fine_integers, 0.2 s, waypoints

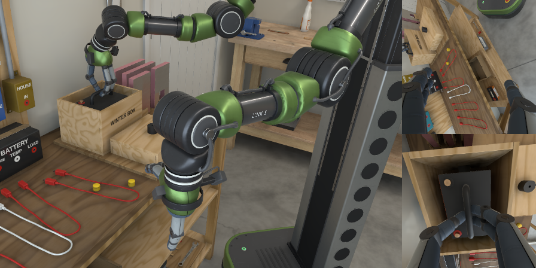R 712 -207 177, -3 1 -100, -77 64 3, 5, tips 0 -12 145, 12 10 146, -12 10 146. L 607 412 191, 10 -64 -77, -12 76 -64, 126, tips 0 75 145, 12 -74 147, -12 -74 147. Base. Camera 705 964 642, -25 -85 -47, -97 24 7
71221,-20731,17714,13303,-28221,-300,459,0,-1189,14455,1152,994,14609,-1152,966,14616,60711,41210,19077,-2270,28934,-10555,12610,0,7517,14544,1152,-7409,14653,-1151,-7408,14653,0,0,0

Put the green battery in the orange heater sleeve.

71273,-20743,17915,13301,-28233,-295,0,0,1452,13018,1152,-1365,13316,-1151,-1498,13224,60654,41235,19109,-2263,28926,-10545,12610,0,7519,14542,1152,-7410,14652,-1151,-7410,14652,13,12,1
